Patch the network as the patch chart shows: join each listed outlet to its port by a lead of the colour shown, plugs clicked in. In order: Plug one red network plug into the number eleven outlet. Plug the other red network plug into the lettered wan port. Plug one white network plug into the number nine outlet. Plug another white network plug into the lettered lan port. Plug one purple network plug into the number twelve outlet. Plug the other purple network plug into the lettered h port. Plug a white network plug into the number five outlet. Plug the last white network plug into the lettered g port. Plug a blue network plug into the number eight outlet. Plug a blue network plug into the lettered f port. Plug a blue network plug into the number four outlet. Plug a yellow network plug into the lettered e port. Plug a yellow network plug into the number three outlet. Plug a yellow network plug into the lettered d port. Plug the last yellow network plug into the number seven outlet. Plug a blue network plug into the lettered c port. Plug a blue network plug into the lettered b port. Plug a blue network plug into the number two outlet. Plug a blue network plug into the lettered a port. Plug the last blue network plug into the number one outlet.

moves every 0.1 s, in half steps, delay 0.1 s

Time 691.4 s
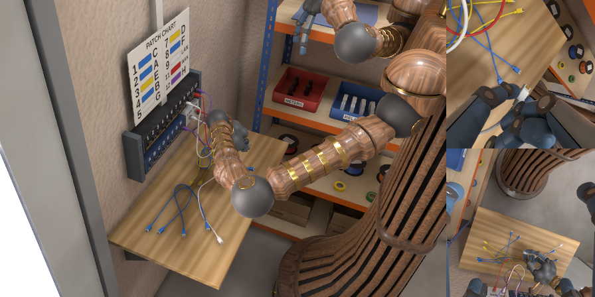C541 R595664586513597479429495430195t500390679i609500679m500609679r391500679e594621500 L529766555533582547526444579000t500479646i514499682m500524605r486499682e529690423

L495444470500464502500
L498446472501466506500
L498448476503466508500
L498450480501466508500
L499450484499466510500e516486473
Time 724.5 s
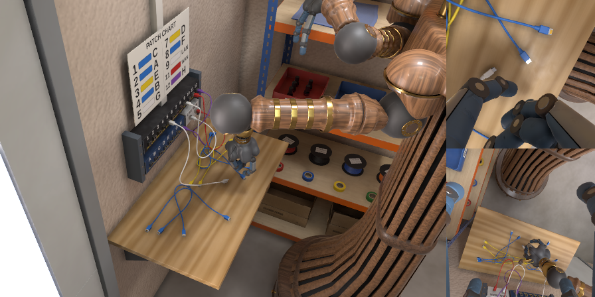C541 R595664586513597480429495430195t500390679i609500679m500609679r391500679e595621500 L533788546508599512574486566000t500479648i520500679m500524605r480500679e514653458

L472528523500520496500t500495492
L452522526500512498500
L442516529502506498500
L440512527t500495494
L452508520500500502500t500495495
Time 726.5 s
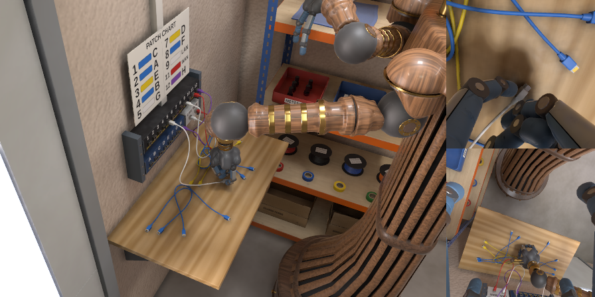C541 R594664586513597480429495430195t500390679i609500679m500609679r391500679e595621500 L517806550504600501584496555000t500479648i520500679m500524605r480500679e514668470

Lt500495492
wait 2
Lt500495494
L502500500t500495495
L502502502500500502500
L500502502502500502500t500495496
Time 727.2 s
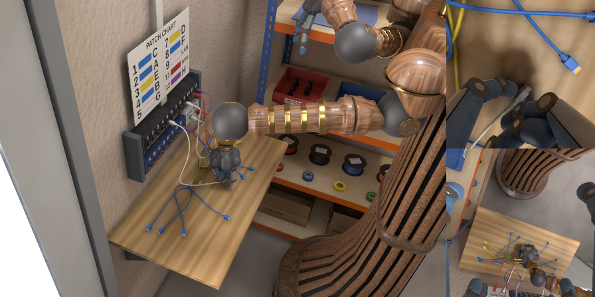C541 R595664586513597480429495430195t500390679i609500679m500609679r391500679e595621500 L517807550504600501584496555000t500479647i520500679m500524604r480500679e514669471

L502502502502500502500t500495495
L502500500t500495492
Lt500495492
Lt500495492
hold
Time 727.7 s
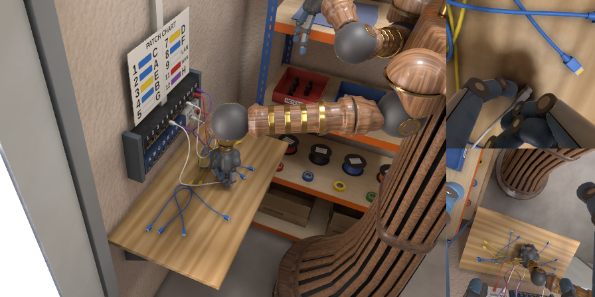C541 R595664586513597480429495430195t500390679i609500679m500609679r391500679e595621500 L516808550503600502584496555000t500479646i520500679m500524605r480500679e514669470

Lt500495494
Li492500499r508500499
Lt500495495
Lt500495495i492500499r508500499
Lt500495496i492500499r508500499
Lt500495495i492499499
Lt500495492r508499498
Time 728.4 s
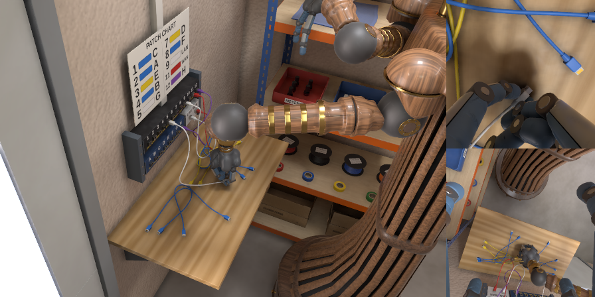C541 R595664586513597480429495430195t500390679i609500679m500609679r391500679e595621500 L516808550503600502584496555000t500479648i514500679m500524605r486500680e514669470

Lt500495492i491499497r512499495
Lt500495492i487499494r515499492
Li484500491r517499490
Li483500491
Lt500495494r517500490
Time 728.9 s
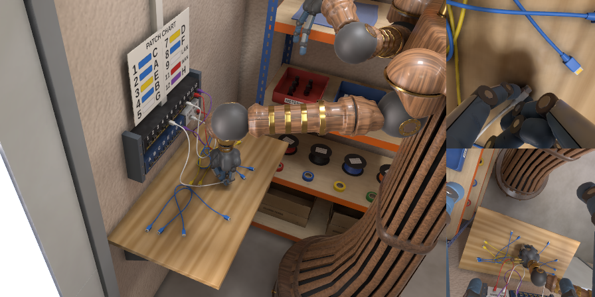C541 R595664586513597479429495430195t500390679i609500679m500609679r391500679e594621500 L516807550503600502584496555000t500479646i513500681m500524605r487499681e514669470

Lt500495495i483501490r517501490
hold
hold
L504498502
L506494503
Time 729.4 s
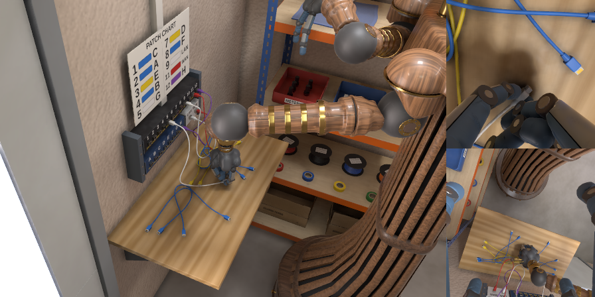C541 R595664586513597480429495430195t500390679i609500679m500609679r391500679e595621500 L516807550503600502584497555000t500479647i513500681m500524605r487500681e514669470

L508490505
L508488505
hold
hold
hold
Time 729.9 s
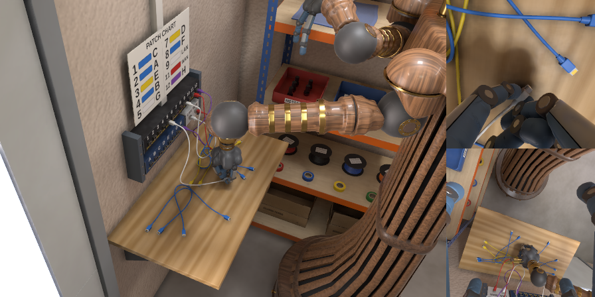C541 R595664586513597479429495430195t500390679i609500679m500609679r391500679e595621500 L517806551503600502584497555000t500479647i513500681m500524605r487500681e514667471

L510498503
L516496505
L525494508500498500500
L533494509500496500500
L541492512
L543492514500498502500
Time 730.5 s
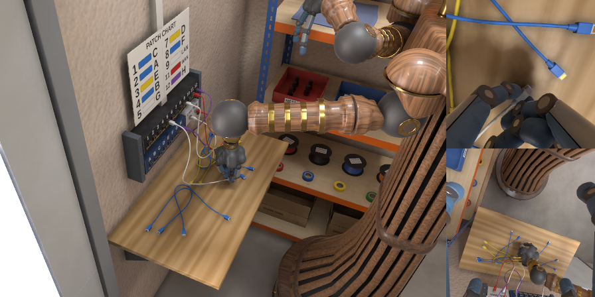C541 R595664586513597480429495430195t500390679i609500679m500609679r391500679e595621500 L522805552503600502583496556000t500479647i513500681m500524605r487500681e514667472

L544494516
L542496518498498500500
L538496519
L532498519
L532498521
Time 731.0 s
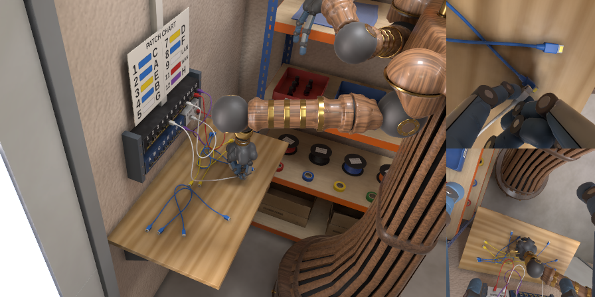C541 R595664586513597480429495430195t500390679i609500679m500609679r391500679e595621500 L532804556502600501582497558000t500479647i513500681m500524605r487500681e515667477

L530498519
L525500516
L519502512
L513500507
L506500503
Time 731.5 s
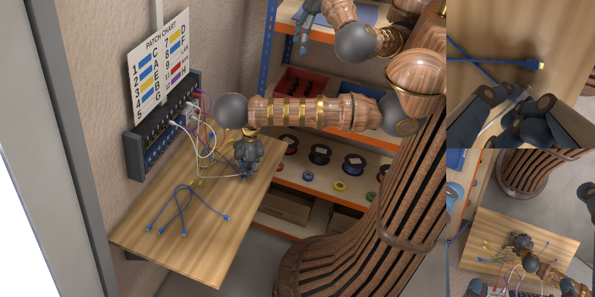C541 R595664586513597480429495430195t500390679i609500679m500609679r391500679e595621500 L540804562502600501582497558000t500479647i513500681m500524605r487500681e515669483

L502502502
hold
hold
L502498500
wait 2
L502500500502500498500
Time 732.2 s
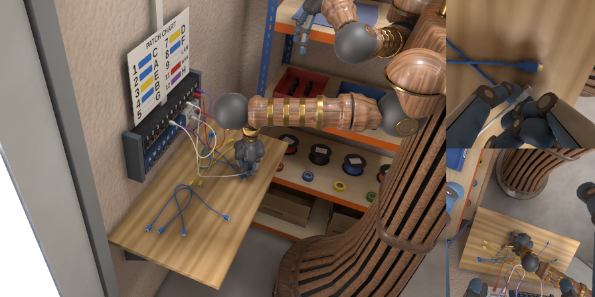C541 R595664586513597480429495430195t500390679i609500679m500609679r391500679e595621500 L540804562502600501582497558000t500479648i513500681m500524604r487500681e516669483

L500502500503500494500
L500504500507500491500
L500504498509498489500
L500502498507500491500
L500500500505500493500
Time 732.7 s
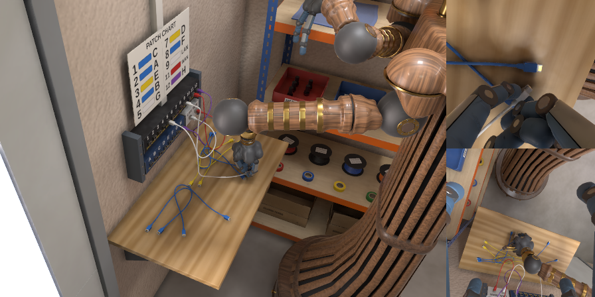C541 R595664586513597479429495430195t500390679i609500679m500609679r391500679e595621500 L540805562509599506581489558000t500479647i513500681m500524605r487500681e515671478

hold
L502500502
hold
hold
Lt500495495i503500500r496500500
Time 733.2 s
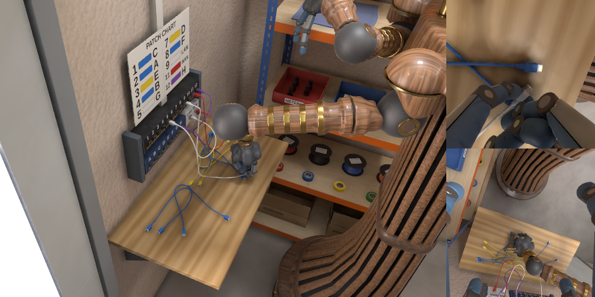C541 R595664586513597479429495430195t500390679i609500679m500609679r391500679e594621500 L540806562512599508581486557000t500479648i513500681m500524604r487500681e515672475

Li506500501r494500501
Lt500495492i508500501r493500501
L502498502t500495492
Lt500495492i502500499r499500499
Lr500500498
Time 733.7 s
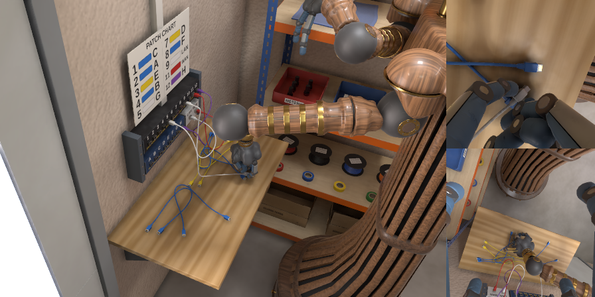C541 R595664586513597480429495430195t500390679i609500679m500609679r391500679e595621500 L540806561512599508581486557000t500479647i518500681m500524605r481500681e515672475

Li499500498
Lt500495495
hold
Lt500495495
Lt500495496i501500500
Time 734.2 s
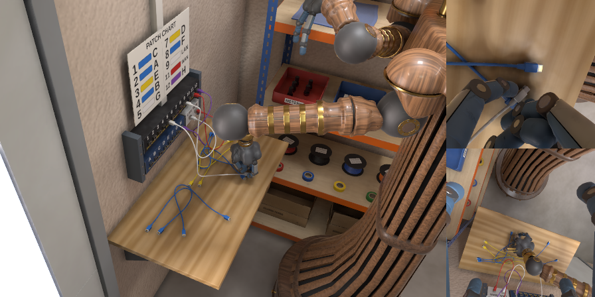C541 R595664586513597480429495430195t500390679i609500679m500609679r391500679e595621500 L540806562512599508581486557000t500479647i519500679m500524604r481500680e515672475

Lt500495495
Lt500495492r499500499
Lt500495492
L500500500502504496500t500495492
L498502500505510492500
L496504500509514487500
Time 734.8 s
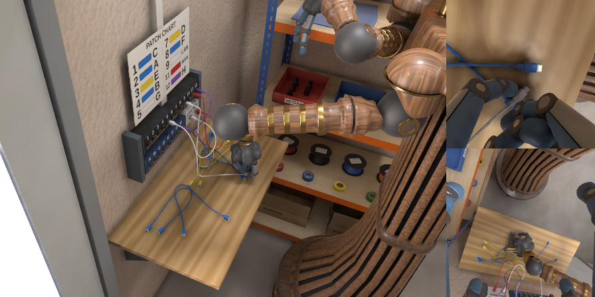C541 R595664586513597479429495430195t500390679i609500679m500609679r391500679e595621500 L540806562513599509581484556000t500479646i520500679m500524605r480500679e515673474

L496506498509518483500t500495494
L496506498509516485500t500495495
L498504500507510489500
L500500500503506494500t500495496
Lt500495495r500499501
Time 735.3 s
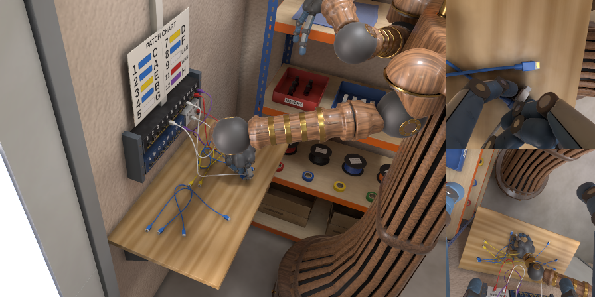C541 R594664586513597480429495430195t500390679i609500679m500609679r391500679e595621500 L538807561527595514585470543000t500479648i520500679m500524604r480501679e516679468

Lt500495492
Lt500495492
L502500502t500495492
hold
Li492500499r508500499
Lt500495494
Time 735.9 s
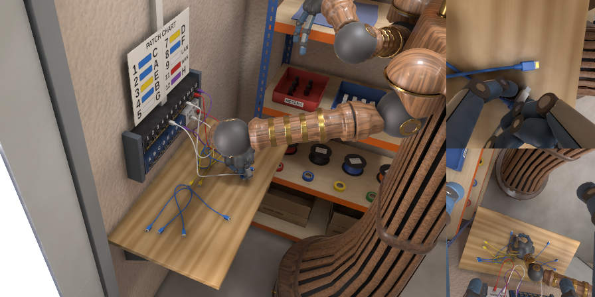C541 R595664586513597479429495430195t500390679i609500679m500609679r391500679e595621500 L538807561528595514585469542000t500479646i520500679m500524605r480500679e516680467

Lt500495495i492500499r508500499
Lt500495495i492500498r508500498
Lt500495496i492499499r508500499
Lt500495495
Lt500495492i490498497r511501496
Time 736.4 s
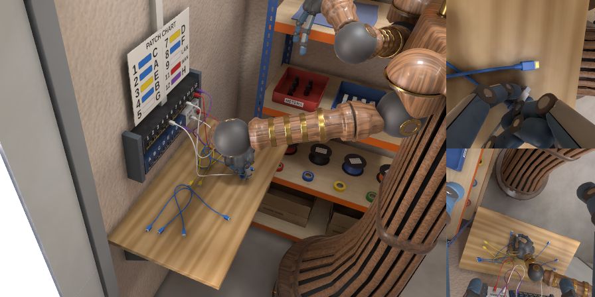C541 R595664586513597480429495430195t500390679i609500679m500609679r391500679e595621500 L538807561528595514585469542000t500479648i513501680m500524605r486500681e516680467

Lt500495492i485498492r517501491
Lt500495492
Li487497492
hold
hold
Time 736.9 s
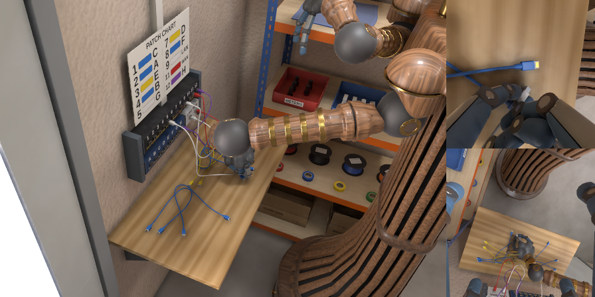C541 R595664586513597480429495430195t500390679i609500679m500609679r391500679e594621500 L538807561528595514585469542000t500479646i512500681m500524605r486500682e516680467

L504498502
L504492502
L502482502
L502472500
L504466502
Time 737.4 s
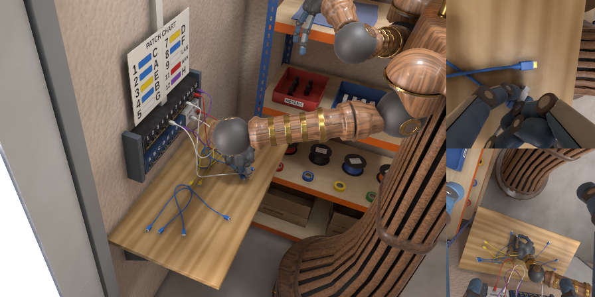C541 R594664586513597479429495430195t500390679i609500679m500609679r391500679e594621500 L538805562528595514585469542000t500479646i512499681m500524605r486499682e516678467

L504466502
L504472502
L504480502
L502490500
hold
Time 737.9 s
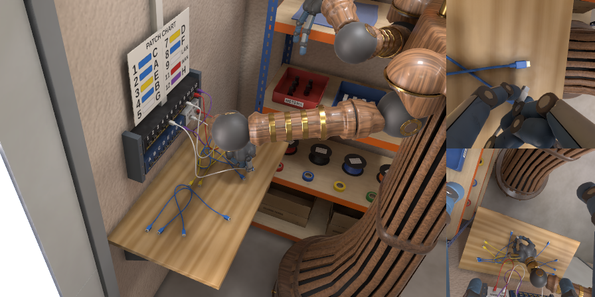C541 R595664586513597479429495430195t500390679i609500679m500609679r391500679e595621500 L539797562528595514585469542000t500479646i512499681m500524605r486499682e515673466

hold
hold
L506490497
L510480495
L511468489500498500500
L513458483500496498500
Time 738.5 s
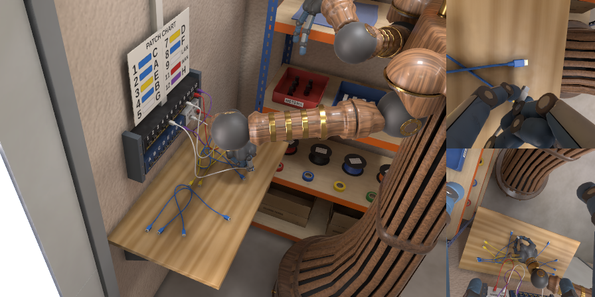C541 R594664586513597479429495430195t500390679i609500679m500609679r391500679e595621500 L540795561528595514585469542000t500479646i512499681m500524605r486499682e515671464

L512454479501492494500
L510454475503486490500
L502458474505480486500
L498466472507476483500
L496472472508474481500
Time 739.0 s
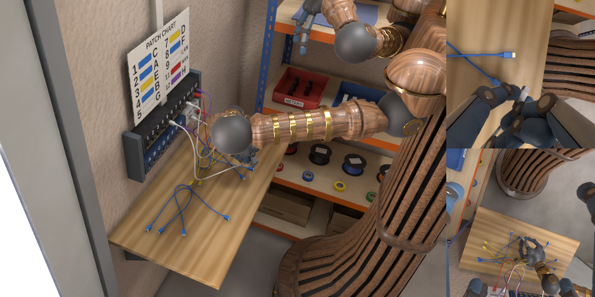C541 R595664586513597479429495430195t500390679i609500679m500609679r391500679e594621500 L541784555533593519578462550000t500479646i512499680m500524604r486499682e515665452

L492474473510472479500
L490476473510470479500
L488478473508470479500
L484482473508472479500
L478484476510472479500
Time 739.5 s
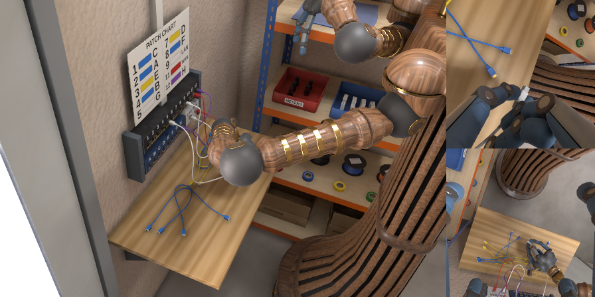C541 R595664586513597479429495430195t500390679i609500679m500609679r391500679e594621500 L539776547541583537553445564000t500479646i512499681m500524605r486499682e521671429

L478484476510472479500
L476484476508472479500
L474486476508470477500
L476486478510470477500
L478486478510472479500
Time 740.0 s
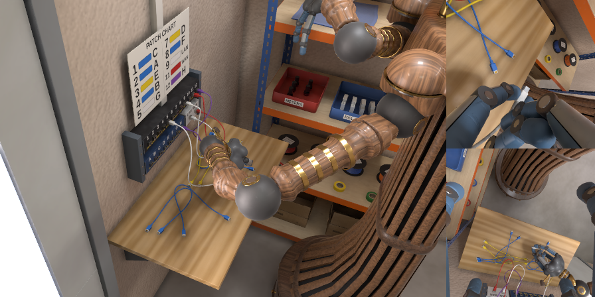C541 R595664586513597479429495430195t500390679i609500679m500609679r391500679e594621500 L531772541544570556521431569000t500479646i512499681m500524604r486499682e532680411

L476486478508472479500
L476486478508472479500
L478486478510472479500
L478486478510472479500
L478486478510472479500
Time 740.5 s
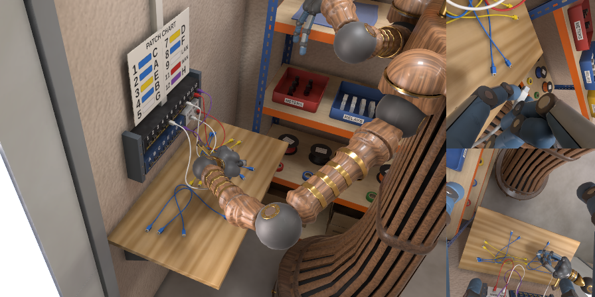C541 R595664586513597479429495430195t500390679i609500679m500609679r391500679e594621500 L524767535539555574487424564000t500479646i512499681m500524605r486499682e544690399

L478486478510472479500
L478486478510474477500
L478486478510474477500
L478486480512472479500
L480484480512472479500
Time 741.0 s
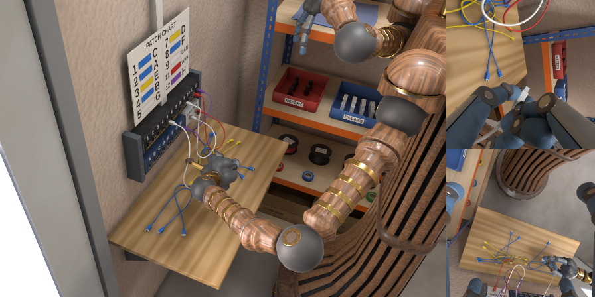C541 R595664586513597479429495430195t500390679i609500679m500609679r391500679e594621500 L517764529530542586458425551000t500479646i512499681m500524605r486499682e557698390

L480484478512474477500
L478486478512474477500
L478486480512474477500
L480486482512474477500
L480486482512474479500
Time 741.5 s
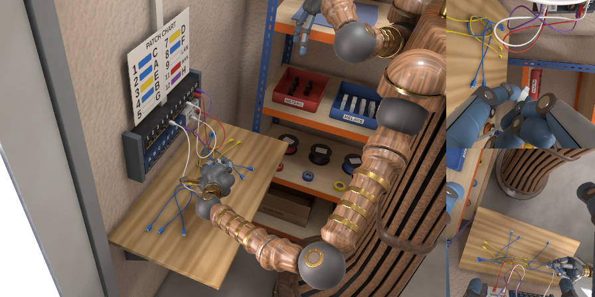C541 R595664586513597479429495430195t500390679i609500679m500609679r391500679e594621501 L510759523513527596432432528000t500479646i512499681m500524605r486499682e570706385

L481488488512474479500
L479492494514474477500
L478496502514476477500
L477500510514476479500
L476504518514474479500
